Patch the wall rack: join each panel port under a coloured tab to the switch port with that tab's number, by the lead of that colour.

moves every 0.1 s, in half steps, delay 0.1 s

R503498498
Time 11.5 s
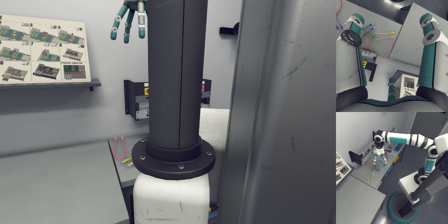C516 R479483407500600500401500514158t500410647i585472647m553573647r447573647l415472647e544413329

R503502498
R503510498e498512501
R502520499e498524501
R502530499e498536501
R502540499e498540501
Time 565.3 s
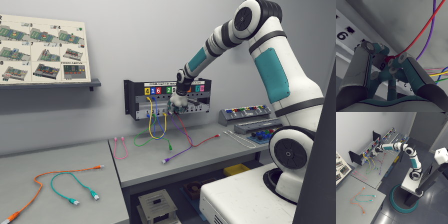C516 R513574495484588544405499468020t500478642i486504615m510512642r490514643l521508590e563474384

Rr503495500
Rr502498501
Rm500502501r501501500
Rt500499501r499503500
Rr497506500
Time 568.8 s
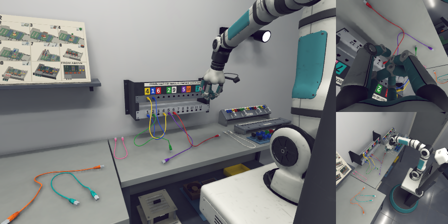C516 R554546466491596527404499470009t500485640i499498632m507508639r493510640l513504616e581461352

R560574532494548502500t500494496m504505496r496506497
R556568532493554504500l470491483
R546558536494560509500i510497492l489497492
R537550540495562511500l492498493
R532544541496562512500i502499498l493498494
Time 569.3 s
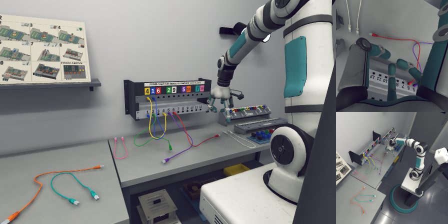C516 R569565475498597523402494518021t500481633i610464631m511515632r489515633l395466636e580464368

R531540539498562511500i501500499
R529538539498562511500
R529540539498562511500
R530540540498562511500
R527538537498558511500
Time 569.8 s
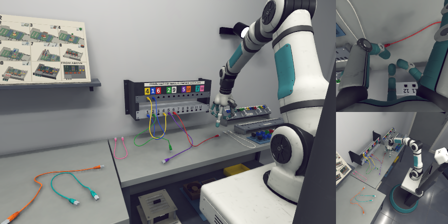C516 R577577486500598519429486569022t500481632i613464629m511515632r489516633l388464630e581470383

R517522522500536507500
R506506506501514502500
hold
hold
hold
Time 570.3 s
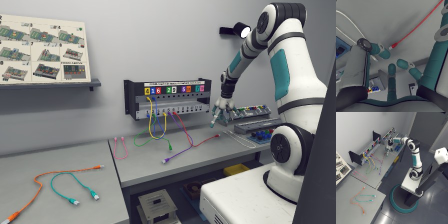C516 R581582491500598518452484586022t500481632i613464629m511515632r489516633l388464630e582474389

hold
Ri495501504l502500501
Ri483505512l514504511
Ri483505512l516505512
Rl518506512
Rl519506510
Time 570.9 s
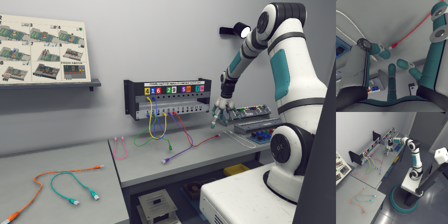C516 R581583491501598518451484586022t500481632i598468639m511515632r489516633l400467639e582474389

Rl519507509
Rl520507508
Rl520507506
Rl521507505
Rl521507503
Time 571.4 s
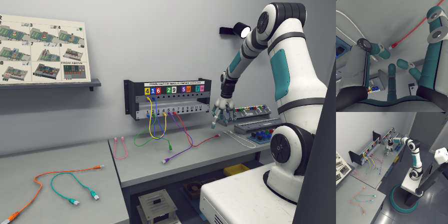C516 R581582491501598518451484586022t500481632i595469641m511515632r489516633l429477652e582474389

Rl521507501
Rl521507500
Ri494502504l521506498
Ri488504505l520506497
Ri480506508l520506495
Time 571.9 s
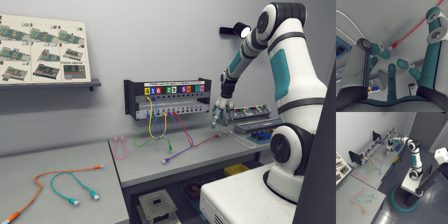C516 R581582491501598518451484586022t500481632i594469642m511515632r489516633l457486653e582474389

Ri480507507l519506494
Ri480507505l519506493
Ri480507504l518506491
Ri479507502l517506490
Ri479506501l516506489
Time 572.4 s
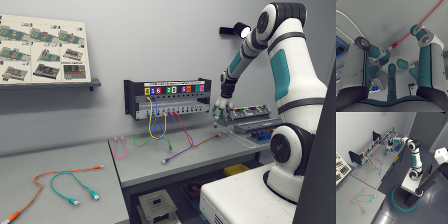C516 R581582491501598518451484586022t500481632i567479651m511515632r489516633l485495645e582474389

Ri480506499l515505488
Ri480506498l515505487
Ri480507496l514504486
Ri481506495l512504485
Ri481506494l511504485
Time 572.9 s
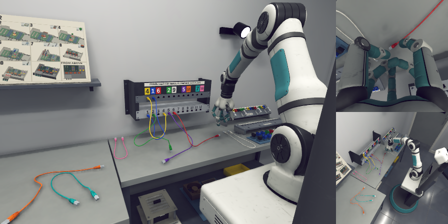C516 R581582491501598518451484586022t500481632i533489650m511516632r489516633l510503625e582474389

R499500503i482506492l509504485
R495508518501500497500i483506491l506502487
R488516535500500493500i483506490l503501490
R483522543498498489500i484505489l501500492
R483522543498500489500i485505488l500500493
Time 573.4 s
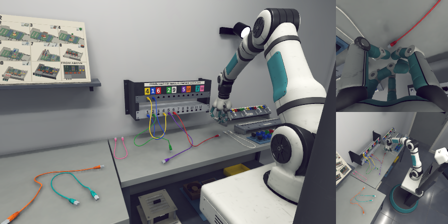C516 R579585496504598518451486586022t500481632i507498638m511515632r489516633l521507605e581476393

R485520542499500491500i486504487l500500493
R485518542500500490500i487504486l500500493
R486520543500500490500i488504485l499500493
R485520539499500491500i489504485
R492512524i492503486
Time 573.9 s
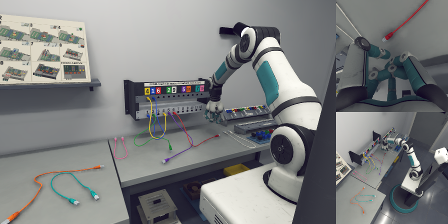C516 R575591508513598516449492586022t500481633i488504620m511515632r489516633l520507593e577486405

R497502507502500499500
Ri495502490l500499502
hold
hold
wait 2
R506518491499498498500
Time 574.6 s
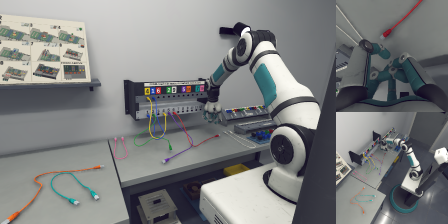C516 R574592510514598517449493586022t500481632i486505615m511515632r489516633l520507590e576489407

R510538483495496496500
R511548481493496497500
R511548481493496497500
R510544483495496496500
R511536488
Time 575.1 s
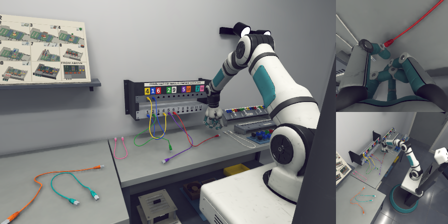C516 R576602507516598513447498585022t500481632i486505615m511515632r489516633l520507590e576492409

R510532493499498498500
R509528499
R507522503
R506516501
R503512498
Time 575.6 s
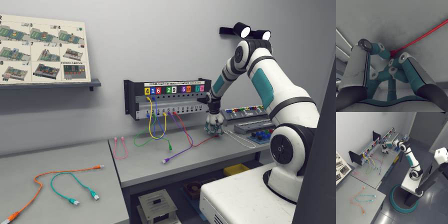C516 R578610506517598512445500584022t500481632i486505615m511515632r489516633l520507590e576495412

R502508499
R500508500
R499508498
R501504497
hold
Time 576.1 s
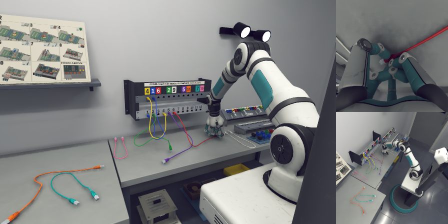C516 R578614506517598512445500584022t500481632i486505615m511515632r489516633l520507590e576497413

hold
hold
Rt500512506m495493501r505493501
Rt500517499
Rt500522489m495493501r505493501
Rt500512499m495493500r505492500
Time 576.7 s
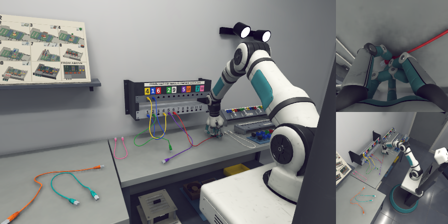C516 R578613506517598512445500584011t500490636i486505615m508511634r491513635l520507590e576497413

Rt500521490m494492498r504491500
Rt500524480m495491498r503490498
Rt500525480m495489495r504487495
Rt500525479m495488493
hold
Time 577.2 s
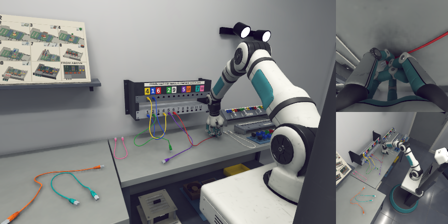C516 R578613506517598512445499584006t500496638i486505615m506511638r492514640l520507590e576496413

Rt500525479m496487493r504486493
Rm496486492
hold
Rt500520482
R500504500497500499500t500515487m497488493r504489494
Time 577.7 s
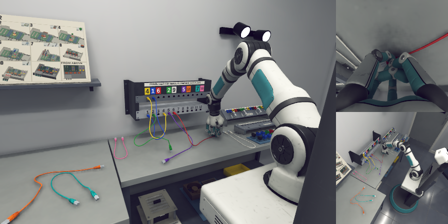C516 R578612506517598512445499584007t500499640i486505615m505513639r491516642l520507590e576496413

R499496498
R498490497
R497482495
R497476495
R497476495
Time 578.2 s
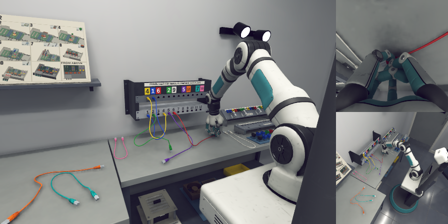C516 R578611506518598511445500584007t500498640i486505615m505513639r491516642l520507590e576495412

hold
hold
R502498499
hold
R501496497498496501500
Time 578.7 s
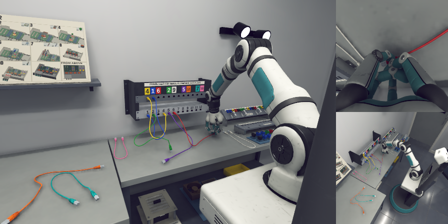C516 R577608505518598511445500584007t500498640i486505615m505513639r491516642l520507590e576494411

R497488492494474494500
R494478487489452491500
R490474482487440487500
R490474482488436486500
R490474485487436487500
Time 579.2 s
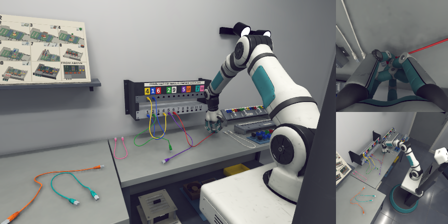C516 R576604503521597510420511559007t500498640i486505615m505513639r491516642l520507590e575492409

R492474484485438486500
R489482483488440482500
R486488483492440477500
R480498482500442471500
R478504481508444468500
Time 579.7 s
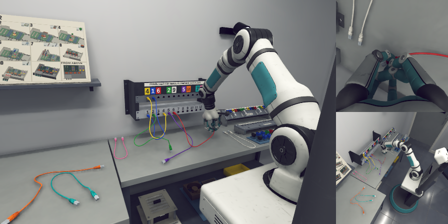C516 R573599499531594515405531505007t500498640i486505615m505513639r491516642l520507590e571487405

R475510481508446466500
R475512481507448464500
R476518482506452462500
R480522485507458464500
R488526489506472477500
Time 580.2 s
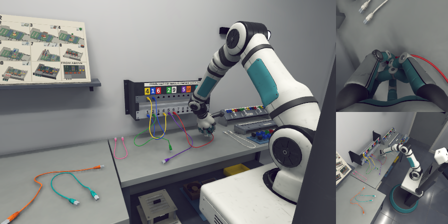C516 R567603495547579539427560466007t500498640i486505615m505513639r491516642l520507590e564484399

R496528493502486489500
R501528497502496496500
R502524499
R502514499
hold
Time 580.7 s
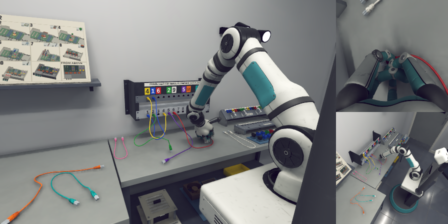C516 R565609494549574546436567461006t500497641i486505615m505512639r491516642l520507590e560487401

Rm498493496
Rt500517486
Rt500502497m504505500r498502500
Rt500489503m506506502r498501503
Rt500489503m511509506r500495501
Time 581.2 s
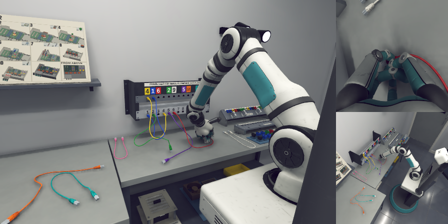C516 R565609494549574546436566461008t500496641i486505615m506512638r491516642l520507590e560488402

R503504498t500489502m510507506r501493500
Rt500489502m510507506r502493500
R505504497500500500500t500489502r500500502
Rt500495500m505508505r500503502
Rt500500498m502509505r499504501
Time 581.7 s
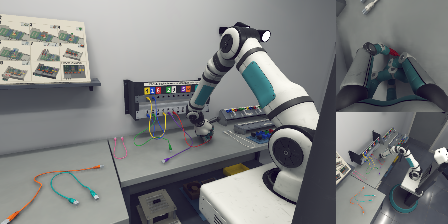C516 R565609494549574546436566461017t500479645i486505615m510511639r491510643l520507590e560488402

Rt500503497m499510504
Rt500503497m497512504
Rm496512504r500501500
Rm496513504
Rt500500501m497513504
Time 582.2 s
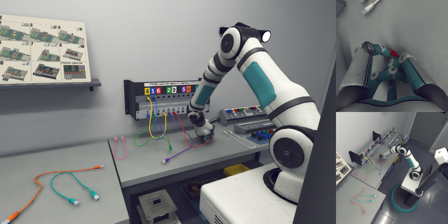C516 R565609494549574546436566461018t500481641i486505615m508513641r490514644l520507590e560487402

Rm499514505
Rt500499501m501515505
Rt500499501m503515505
Rt500498501m504515505
Rt500498502m505515505
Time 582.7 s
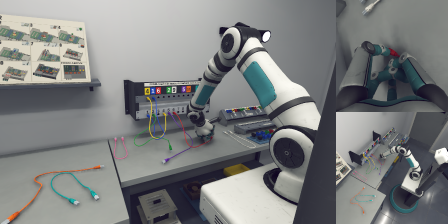C516 R565609494549574546436566460019t500480643i486505615m507514642r490514644l520507590e560487401

Rt500498502
R503508501m505514505
Rm505514505
R503510501503502501500
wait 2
R502498499499500503500m502516505
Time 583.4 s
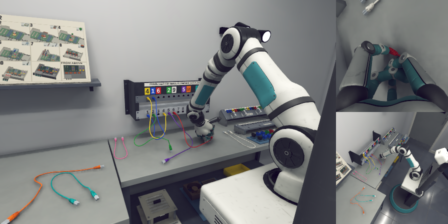C516 R565609494549575546436566461021t500477645i486505615m510513642r490514644l520507590e560488402

R501484497497500507500m501516505
R499472491495504513500m501516504
R498464487490508521500m501508503
R499460484488510525500t500499501m500494501r500500501
R500464483487512528500t500500501m501490500
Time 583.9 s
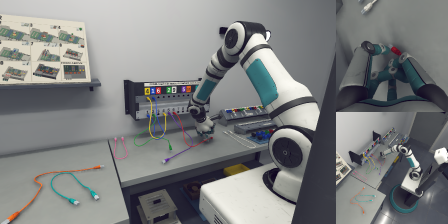C516 R564605493542581540429557459031t500478645i486505615m510529647r490514644l520507590e563483398

R502470482487514531500t500501500m501489500r500499502
R502472482487516531500t500501500m499490499
R502472482489514529500t500499501m498493499
R501472480490514531500t500498501
R501472480491514533500
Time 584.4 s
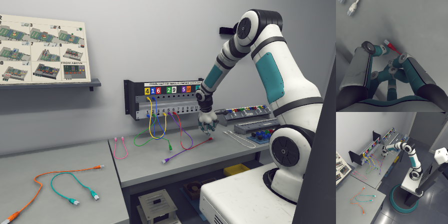C516 R563597488523594526412532464023t500477646i486505615m511515647r490514646l520507590e570477392

R501472480492512532500
R503474479492512532500t500501499
R502474482493512529500t500502498
R502482489496508519500t500502498
Rt500502499
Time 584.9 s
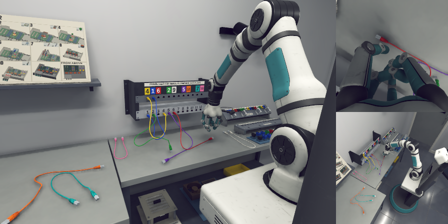C516 R563590483498598518404503474021t500477645i486505615m510513646r490514646l520507590e577473387

hold
hold
R503498501499516498500t500513488i536488532m496494487r504494487l467489551
R504498502497530499500t500509489i597468533m498497487r502496487l405469561
R502498503498536501500t500502491i617463513m502503492r498503492l370457534
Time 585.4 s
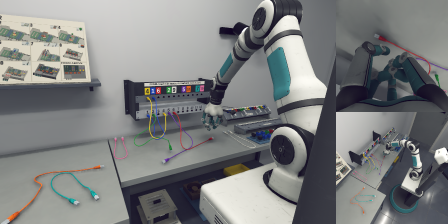C516 R563589482496598517403500476019t500479644i486505616m510513646r491513646l520507590e577472386

R502498503500536500500t500494496i592471491m503504494r496506495
R502496503499536498500i546486481
R502498503497536499500t500496499i516495490m502503498
R504498502498536501500i511496491m501501499l491497493
R504498502498536501500
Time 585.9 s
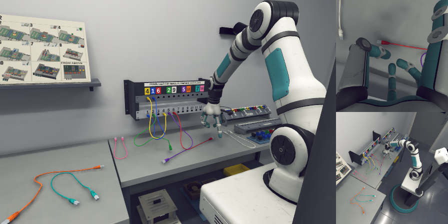C516 R563589483502599516401500513021t500482633i605466636m511515633r489515633l392465633e576474388

R504496502500536500500
R502498503500536500500i503499497
R502498503502536499500
R504498502502536499500
R504496502502536499500
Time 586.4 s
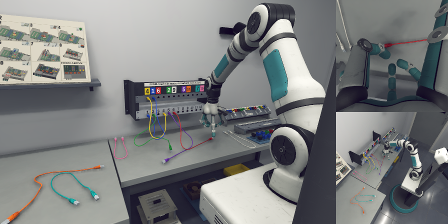C516 R564589485507599514411500545022t500481633i611464631m511515633r489516633l387463629e575475390

R504496502502536499500
R502498503502536499500
R502498503502532499500
R504498502500520500500
hold
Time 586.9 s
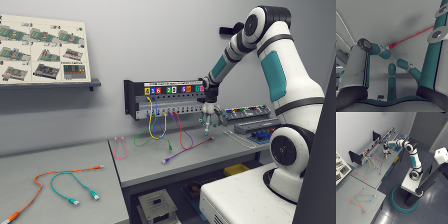C516 R565589486512598512428500570022t500481633i611464631m511515633r489516633l387463629e574476391

hold
hold
Ri506498494l498500498
Ri498501502l507503506
Ri493502506l517506513
Ri491503508l517506513
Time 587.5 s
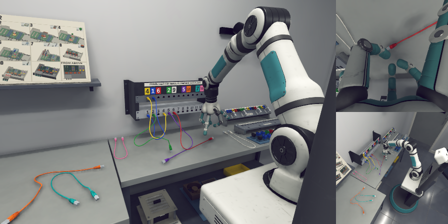C516 R565589486513599511432500574022t500481633i613463629m511515633r489516633l388464629e574476392

Rl518506512
Ri496502503l519506510
Ri498501501l520506509
Ri498501501l520506507
Ri496501502l521506506
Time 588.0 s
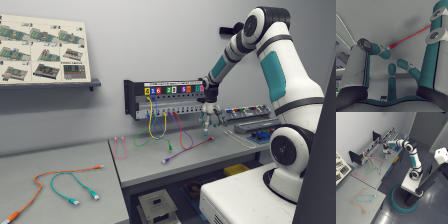C516 R565589486513599511432500574022t500481633i603467638m511515633r489516633l415473648e574476392

Ri494502503l521507504
Ri494502503l521507503
Rl521507501
Ri495502503l521507500
Ri489504505l521507498
